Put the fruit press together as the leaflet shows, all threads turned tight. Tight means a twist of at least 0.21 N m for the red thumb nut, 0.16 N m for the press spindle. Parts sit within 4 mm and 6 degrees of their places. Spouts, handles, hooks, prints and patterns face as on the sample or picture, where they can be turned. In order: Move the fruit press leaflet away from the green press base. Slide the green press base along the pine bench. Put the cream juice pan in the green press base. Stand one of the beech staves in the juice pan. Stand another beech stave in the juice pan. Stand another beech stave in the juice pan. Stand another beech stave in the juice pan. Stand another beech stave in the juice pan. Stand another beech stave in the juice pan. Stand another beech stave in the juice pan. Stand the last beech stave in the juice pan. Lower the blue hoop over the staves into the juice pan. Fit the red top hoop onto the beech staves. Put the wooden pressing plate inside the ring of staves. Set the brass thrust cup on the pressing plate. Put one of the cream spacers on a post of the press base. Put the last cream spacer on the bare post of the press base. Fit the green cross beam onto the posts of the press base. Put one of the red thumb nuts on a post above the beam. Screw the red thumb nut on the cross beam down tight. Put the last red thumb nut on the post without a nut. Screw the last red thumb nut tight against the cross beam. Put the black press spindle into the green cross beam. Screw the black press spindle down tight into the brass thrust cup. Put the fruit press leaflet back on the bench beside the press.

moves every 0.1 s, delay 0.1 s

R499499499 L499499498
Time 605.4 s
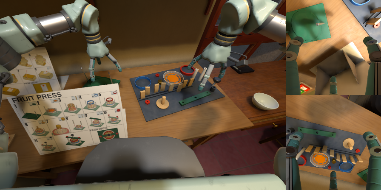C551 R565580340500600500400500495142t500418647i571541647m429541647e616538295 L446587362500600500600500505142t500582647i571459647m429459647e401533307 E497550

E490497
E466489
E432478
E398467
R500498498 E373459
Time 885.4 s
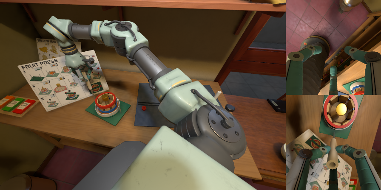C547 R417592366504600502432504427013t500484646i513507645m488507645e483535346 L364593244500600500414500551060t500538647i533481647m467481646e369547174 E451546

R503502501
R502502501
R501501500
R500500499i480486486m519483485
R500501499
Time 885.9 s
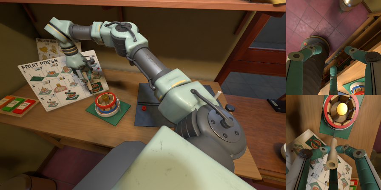C547 R417593366504600502432504427013t500484646i513507645m488507645e483535346 L364593244500600500414500551060t500538647i533481647m467481646e369547174 E451546

R500501498
R501501497
hold
R503500497
R504501498
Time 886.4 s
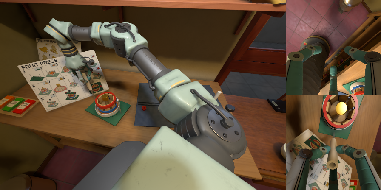C547 R417594366504600502432504427013t500484646i513507645m488507645e483536346 L364593244500600500414500551060t500538647i533481647m467481646e369547174 E451546

R504501498
R504501499
R504501500
R504501501
R504501502
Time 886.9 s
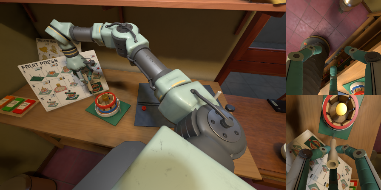C547 R417595365504600502432504427013t500484646i513507645m488507645e484536347 L364593244500600500414500551060t500538647i533481647m467481646e369547174 E451546

R502500502
R501500502
R500500502
R499501501
R499501499
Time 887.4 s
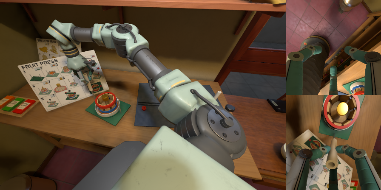C547 R417595366504600501432504427013t500484646i513507645m488507645e484536347 L364593244500600500414500551060t500538647i533481647m467481646e369547174 E451546

R499501498
R500501497
hold
R503500498
R504500499
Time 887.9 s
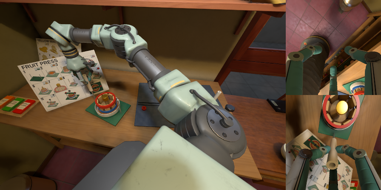C547 R416596366505600502432504427013t500484646i513507645m488507645e483537346 L364593244500600500414500551060t500538647i533481647m467481646e369547174 E451546

hold
Rt501521487i481485487m518483486
hold
hold
R502504499
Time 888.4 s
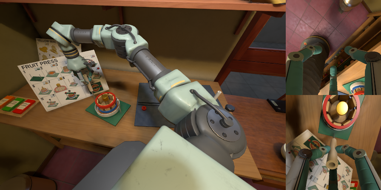C547 R417597366504600502432504427013t500484646i513507645m488506645e483537347 L364593244500600500414500551060t500538647i533481647m467481646e369547174 E451546

R502511499
R502521499
R502528499
R502532499
R502534499
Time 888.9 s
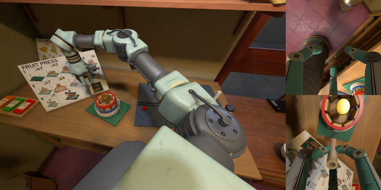C547 R417604366504600502432504427013t500484646i513507645m488506645e484541348 L364593244500600500414500551060t500538647i533481647m467481646e369547174 E451546

R502534499
R502534499
R502532500
R502528500
R502521499
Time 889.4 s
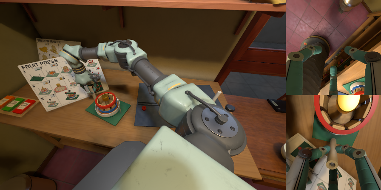C547 R417619366504600502432504427013t500484646i513507645m488506645e483550348 L364593244500600500414500551060t500538647i533481647m467481646e369547174 E451546

R502515499
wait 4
Rt500512494i491492494m510491494
Rt500499500i499500500m501500500
Rt500499500i501501500m499501500
R502498500t500498500i502501500m498501500
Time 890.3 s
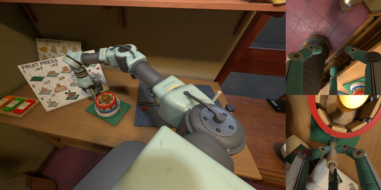C547 R417624366504600502432504427015t500483646i513507645m487506646e483554348 L364593244500600500414500551060t500538647i533481647m467481646e369547174 E451546

R502492500t500497500i503501500m497501500
R502483500t500492500i508504500m492504500
R502469499t500484500i515509501m484510500
R505457499t500482501i518511501m482511501
R510447499500499500500t500487500
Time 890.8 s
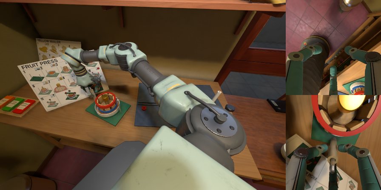C547 R417620366504600502432504427033t500474646i521511646m479511646e483551349 L364593244500600500414500551060t500538647i533481647m467481646e369547174 E451546

R519446499t500493500
R537454499499498500500m497502500
R555466499499497501500
R571480499499496501500
R579489499499495501500
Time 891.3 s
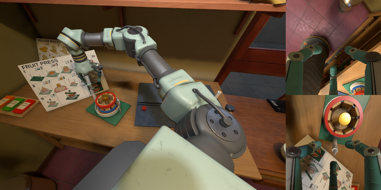C547 R427600366504600502433504425063t500460647i534520647m466519647e495538353 L364593244500600500414500551060t500538647i533481647m467481646e369547175 E451546

R583494499499495500500
R583496499499495500500
R582496498499495500500
R581496498499495500500
R581495498500495500500
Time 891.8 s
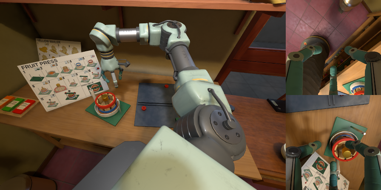C547 R460597365502600501439502421064t500460647i535520647m465520647e530537360 L364593244500600500414500551060t500538647i533481647m467481646e368547174 E451546

R581496498500496499500
R581497498500496499500
R581497498499495500500
R581498499499495500500
R581498499499495500500
